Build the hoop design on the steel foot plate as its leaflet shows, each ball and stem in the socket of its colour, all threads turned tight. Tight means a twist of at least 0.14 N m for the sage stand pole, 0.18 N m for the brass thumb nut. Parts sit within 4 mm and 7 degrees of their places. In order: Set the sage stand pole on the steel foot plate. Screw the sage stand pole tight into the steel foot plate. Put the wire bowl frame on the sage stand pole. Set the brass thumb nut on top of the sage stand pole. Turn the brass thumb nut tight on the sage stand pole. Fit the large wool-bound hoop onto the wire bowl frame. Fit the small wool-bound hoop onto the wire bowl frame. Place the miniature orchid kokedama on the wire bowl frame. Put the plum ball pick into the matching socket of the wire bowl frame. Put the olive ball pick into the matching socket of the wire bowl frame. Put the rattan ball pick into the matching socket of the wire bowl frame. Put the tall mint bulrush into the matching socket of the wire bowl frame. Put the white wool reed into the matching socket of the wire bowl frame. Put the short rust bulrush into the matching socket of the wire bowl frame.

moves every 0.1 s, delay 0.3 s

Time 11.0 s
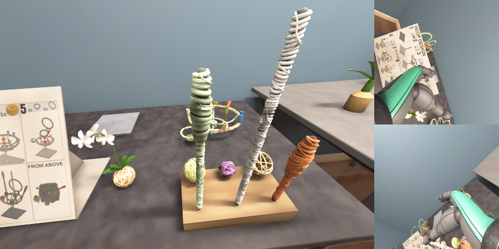C532 R567487290403495522522505597096t515488623i521606624m504606625r487607622l472604602e629557208 L419494291551507586579457457096t515512623i521394624m504394625r487393622l472396602e377554223 E506506

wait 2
Li501500500r500511501l500502501
Li502500500m501500500r500542494l502524507
Lm502500500r502564467l506554496
Lr503553448l507562468
Li501500500r502525453l504539454
Lr501504475l501512464
Ll501500483
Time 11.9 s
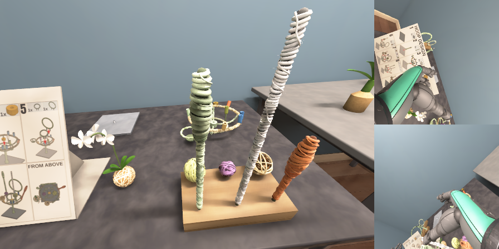C532 R567487290403495522522505597096t515488623i521606624m504606625r487607622l472604602e629557208 L419494291551507586579457457096t515512623i523395624m505394625r488435615l474421609e377554223 E506506

Li500502501r500500497l501500495
L500494500t500494501i500509501m500506500l501500497
L500485500t500489501i500514501m500512500l500500498
L500477499t500489501i500512500m500512500
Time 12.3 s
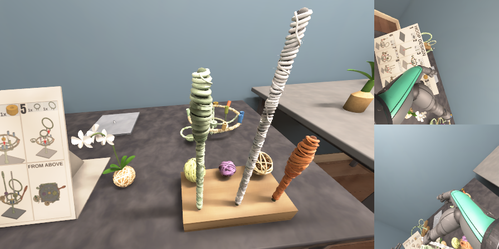C532 R567487290403495522522505597096t515488623i521606624m504606625r487607622l472604602e629557208 L419494291551507586579457457096t515512623i524395624m506394625r490460568l478461563e377554223 E506506

L500473499t500488500i500510499m500512500
L500473500t500487500i500511500m500512500
L500477500t500487500i500511500m500512500
L500485500t500494500i500506500m500506500
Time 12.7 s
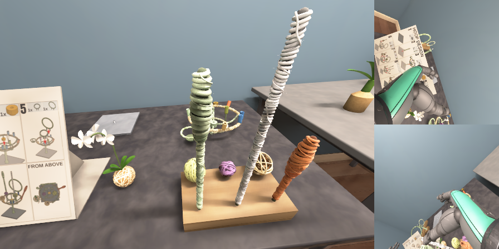C532 R567487290403495522522505597096t515488623i521606624m504606625r487607622l472604602e629557208 L419488291551507586579457457082t515503624i524408626m506404625r490460566l479461560e376548223 E506506

Lt500496500i500503500m500505500
Lt500499500m500501500
Lt500490499i500505500m500505499r500499498l500500499
R500499499 Lt500498500i500501500m501502500r500499500l501500500
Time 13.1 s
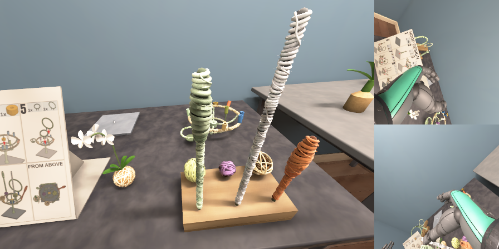C532 R567487290403495522522505597096t515488623i521606624m504606625r487607622l472604602e629557208 L419479291551508586579457457056t515489624i523420625m506417625r490460566l479461560e375538224 E506506

R500496498 L500497498t500493500i500503500m500504500r500500499
R500490497501500500500e499493500 L500490497501500500500t500503500i500498500m500500501r500500501e500492498
R500482496e497486499 L500482496t500502500e500485496
R499475496501500500500e496478498 L499476495501500500500e500478494
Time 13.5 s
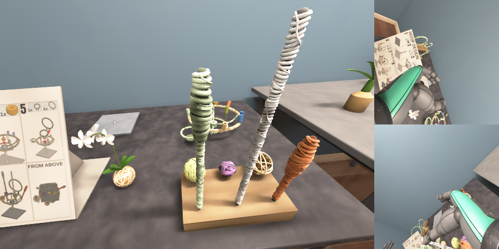C532 R567487290403495522522505597096t515488623i521606624m504606625r487607622l472604602e629557208 L419479291551507586579457457046t515483624i523423625m506421625r490460565l479461559e375538224 E506506

R499472497e497473496 L499473496e500474493
R500470499e499469495 L500471499500500500500e499470492
R500474500e499471495 L501474500e499472492
R500479500e498476495 L501478501e500477493
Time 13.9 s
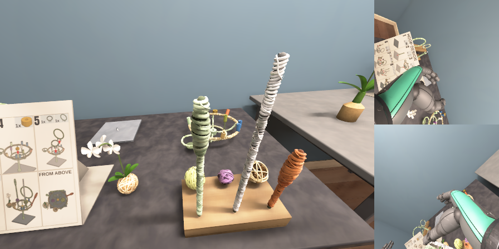C529 R568488293403495522522504598096t515488623i521606624m504606625r487607622l472604602e628560212 L419480294551506586579458456049t515485624i523421625m506421626r490460566l479461560e376541227 E506506

R500481501e497478495 L500480501e500479494
R500479501e497476495 L500478500e500477493
R500478500e498475495 L500478500e500476493
R501480500e498477495 L500480501e500478494
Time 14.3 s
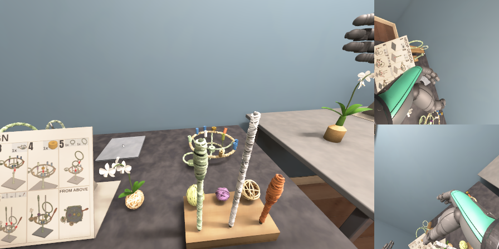C525 R568492300403495522522504597096t515488623i521606624m504606625r487607622l472604602e628563217 L420484302551506586579458456049t515485624i523421625m506421626r490460566l479461560e376543232 E506506

R501482502e498478495 L500482501e500480495
R500482502e498478496 L501482502e500480495
R500483502e498479496 L501483502499500500500e500480496
R500486502e497482496 L500486502e501483498
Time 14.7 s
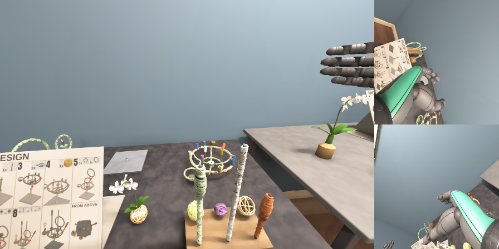C521 R569497307403495522522504597096t515488623i521606624m504606625r487607622l472604602e628566222 L421488309551506586579458456049t515485624i523421625m506421626r490460566l479461560e377547237 E506506

R500491502499500500500e495486496 L500490502e502490500
R500497502e497494498 L501497503e502497502
R500501502e499499500 L500501502499500500500
hold
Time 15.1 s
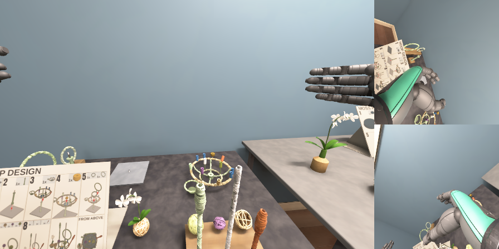C518 R570501313403495522522504597096t515488623i521606624m504606625r487607622l472604602e627569226 L422493316551507586579457456049t515485624i523421625m506421626r490460566l479461560e377550241 E506506

hold
hold
hold
B505502497
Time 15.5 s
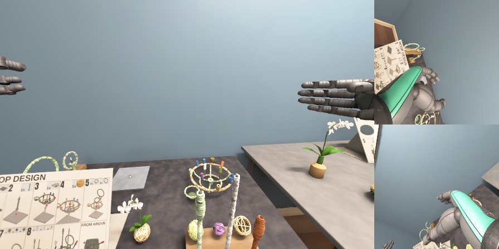C517 R570505316403495522522505597096t515488623i521606624m504606625r487607622l472604602e627571228 L422496319552508585579457456049t515485624i523421625m506421626r490460566l479461560e378553244 E506506

B513506492
B522510486
B529514481
B534516477
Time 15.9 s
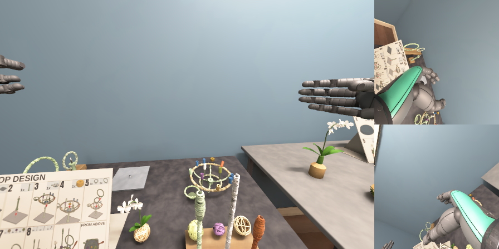C517 R570504316403495522522505597096t515488623i521606624m504606625r487607622l472604602e627571229 L422496319551507585579457456049t515485624i523421625m506421626r490460566l479461560e378553245 E506506

B537517476
B537517476
B534516477
B530513480
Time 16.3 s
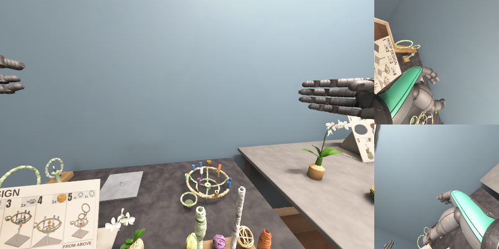C517 R570504316403495523522505597096t515488623i521606624m504606625r487607622l472604602e627571228 L422496319551508585579457456049t515485624i523421625m506421626r490460566l479461560e378553244 E506506

B523510485
B514507491
hold
hold
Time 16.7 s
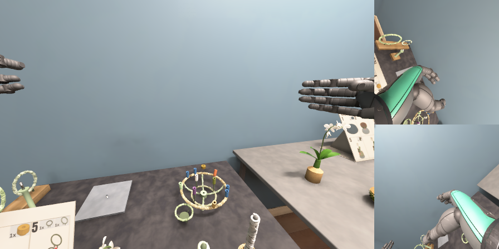C518 R570504316403495522522505597096t515488623i521606624m504606625r487607622l472604602e627571227 L422496319551508585579457456049t515485624i523421625m506421626r490460566l479461560e378553243 E506506

hold
hold
hold
hold
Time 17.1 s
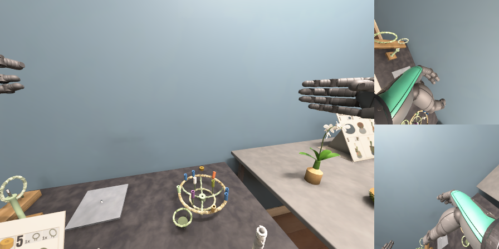C517 R570504316403495522522505597096t515488623i521606624m504606625r487607622l472604602e627571228 L422496319551507585579457456049t515485624i523421625m506421626r490460566l479461560e378553244 E506506

hold
hold
hold
hold
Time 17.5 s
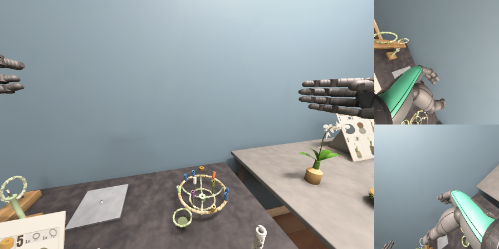C518 R570504316403495522522505597096t515488623i521606624m504606625r487607622l472604602e627571227 L422496319551508585579457456049t515485624i523421625m506421626r490460566l479461560e378553243 E506506

hold
E512506
E538519
E572537
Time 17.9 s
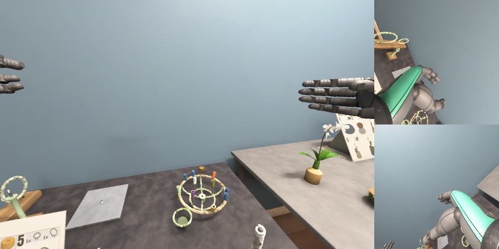C517 R570504316403495522522505597096t515488623i521606624m504606625r487607622l472604602e627571228 L422496319551507585579457456049t515485624i523421625m506421626r490460566l479461560e378553244 E506506

E603553
E620561
E619561
E600551
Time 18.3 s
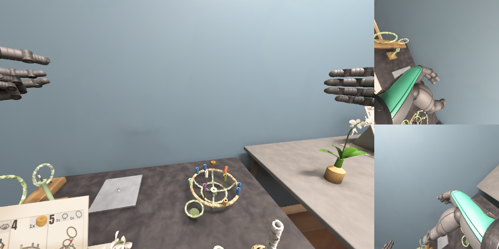C521 R581503307406495534534505594096t515488623i521606624m504606625r487607622l472604602e626570213 L434495328562507578573457447049t515485624i523421625m506421626r490460566l479461560e381552259 E513510

E566534
hold
hold
hold
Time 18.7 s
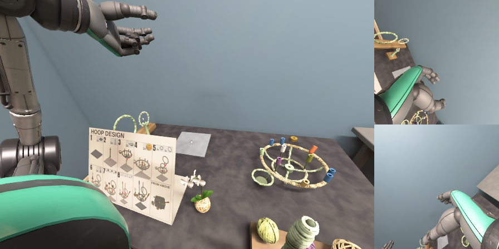C532 R609499263433495574574505567096t515488623i521606624m504606625r487607622l472604602e605566159 L489491351591507541540457419049t515485624i523421625m506421626r490460566l479461560e410548314 E541524

hold
hold
hold
hold
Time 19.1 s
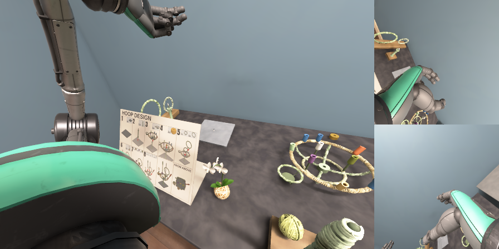C535 R613498251442495582581505558096t515488623i521606624m504606625r487607622l472604602e596565147 L504490352595507529530457415049t515485624i523421625m506421626r490460566l479461560e421547325 E548528

Le503502502
Le510505506
Le514507508
L501500500e517507509
Le520509510
Le525510511
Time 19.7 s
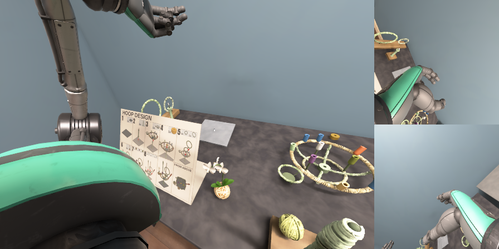C535 R613498251442495582581505558096t515488623i521606624m504606625r487607622l472604602e596565148 L504490352595507530530457415049t515485624i523421625m506421626r490460566l479461560e423548326 E548528

Le528510511
Le527509510
L501500499
hold
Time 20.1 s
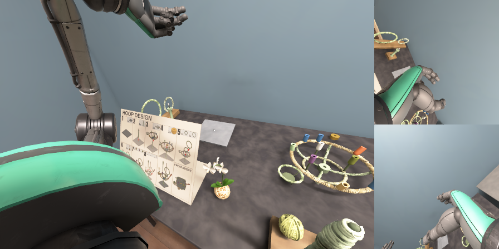C535 R613499251442495582581505558096t515488623i521606624m504606625r487607622l472604602e596565148 L504490352595507530530457415049t515485624i523421625m506421626r490460566l479461560e432552331 E548528

hold
hold
hold
L500495508500501502500e490493498
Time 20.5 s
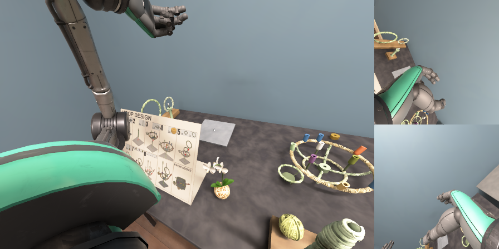C535 R613498251442495582581505558096t515488623i521606624m504606625r487607622l472604602e596565147 L504490352595507530530457415049t515485624i523421625m506421626r490460566l479461560e438554333 E548528

L501490516501502504500e480484495
L501485524502502506500
L502482530502503508500e487473497
L503479535502503509500e498472501
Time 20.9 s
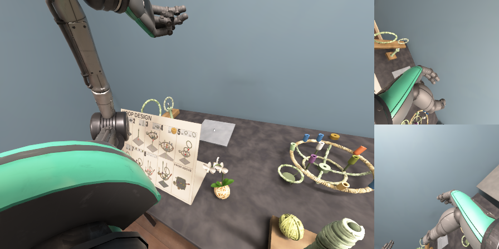C535 R613498251442495582581505558096t515488623i521606624m504606625r487607622l472604602e596565147 L504489353595508529530457415049t515485624i523421625m506421626r490460566l479461560e437553333 E548528

L503477539502503509500e516475508
L503478544502503511500e526478511
L502480548502503513500
L499486550501501515500
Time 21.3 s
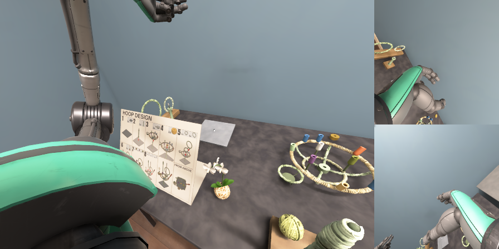C535 R613499251442495582581505558096t515488623i521606624m504606625r487607622l472604602e596565148 L505483366595519526531463413049t515485624i523421625m506421626r490460566l479461560e432542332 E548528

L496495551499500516500
L492506549497498517500
L489516546496496517500
L487525542496494517500
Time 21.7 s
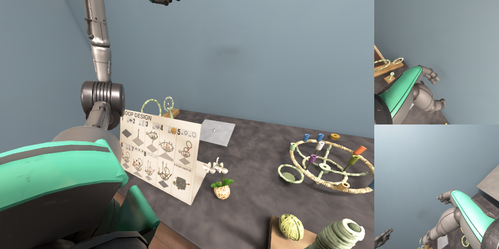C535 R613498251442495582581505558096t515488623i521606624m504606625r487607622l472604602e596565147 L505476385591536522534469411049t515485624i523421625m506421626r490460566l479461560e445531336 E548528

L486532538495494517500
L485537532495495517500
L486540527496496518500
L487544522496497518500
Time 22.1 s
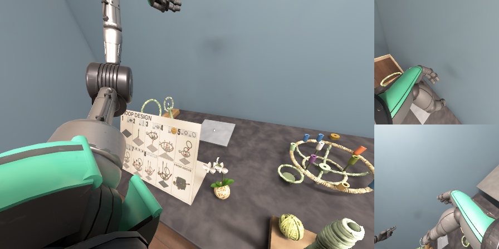C535 R613498251442495582581505558096t515488623i521606624m504606625r487607622l472604602e596565148 L499483405578558522544473414049t515486624i523421625m506421626r490460566l479461560e453523336 E548528

L487547518497497517500
L488549513497498516500e486517501
L489550509498500515500e482520500
L488551506498501515500
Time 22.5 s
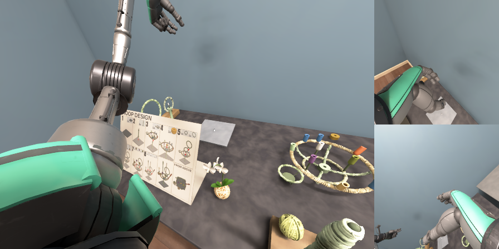C535 R613498251442495582581505558096t515488623i521606624m504606625r487607622l472604602e596565148 L493501417560578520554480419049t515485624i523421625m506421626r490460566l479461560e454524336 E548528

L487551505497501515500
L485549505496501514500
L483549506496501513500
L479548506495501513500
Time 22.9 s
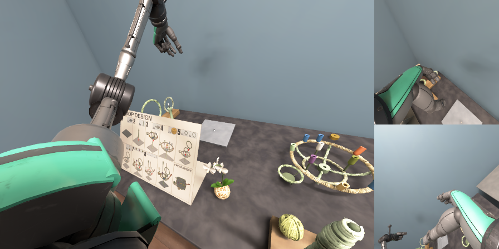C535 R613499251442495582581505558096t515488623i521606624m504606625r487607622l472604602e596565148 L487523422540590518559490420049t515486624i523421625m506421626r490460566l479461560e448532337 E548528

L477546506494501513500
L476544506494501511500
L476542506494501510500
L479539505495501509500
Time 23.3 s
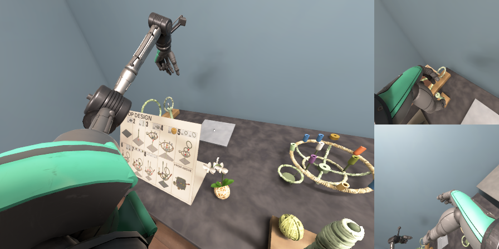C535 R613499251442495582581505558096t515488623i521606624m504606625r487607622l472604602e596565148 L479545424521597512559497419049t515485624i523421625m506421626r490460566l479461560e442539336 E548528

L482535504496501507500
L487531502497500505500
L492526501498500503500
L496521501499500502500
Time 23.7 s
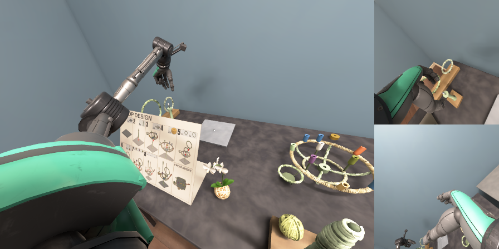C535 R613499251442495582581505558096t515488623i521606624m504606625r487607622l472604602e596565148 L468563426506600503558499418049t515485624i523421625m506421626r490460566l479461560e439543334 E548528

L498516500
L499510500
hold
hold
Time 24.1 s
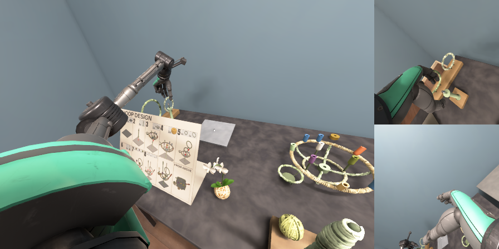C535 R613499251442495582581505558096t515488623i521606624m504606625r487607622l472604602e596565148 L464575427500600499557499418049t515486624i523421625m506421626r490460566l479461560e437545334 E548528

hold
hold
L499506500t500499500i500501500m500501499
L498514500501500500500
L497521500m500501500
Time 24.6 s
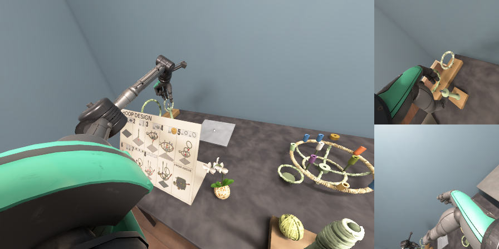C535 R613499251442495582581505558096t515488623i521606624m504606625r487607622l472604602e596565148 L464577427500600500557500418049t515485624i523421625m506421626r490460566l479461560e436546333 E548528

L498525500
L499524500
L499521500
L499516500
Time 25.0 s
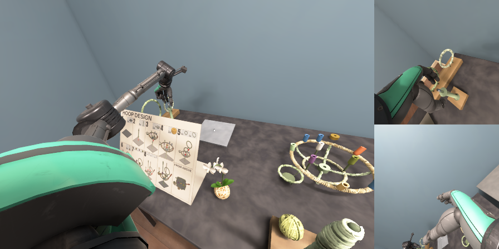C535 R613499251442495582581505558096t515488623i521606624m504606625r487607622l472604602e596565148 L463584427500600500557500418048t515485624i523422625m506422625r490460566l479461560e435547333 E548528

L500511500
L500506500
hold
hold
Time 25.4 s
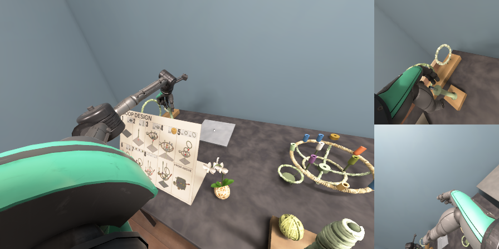C535 R613499251442495582581505558096t515488623i521606624m504606625r487607622l472604602e596565148 L463592427500600500557500418048t515485624i523422625m506422626r490460566l479461560e434549332 E548528

hold
Lt500495500i500505500m500506500
Lt500489500i500511500m500512500
Lt500489500i500512500m500513500
Lt500490500i500512500m500513500
Lt500490500i500511500m500506499
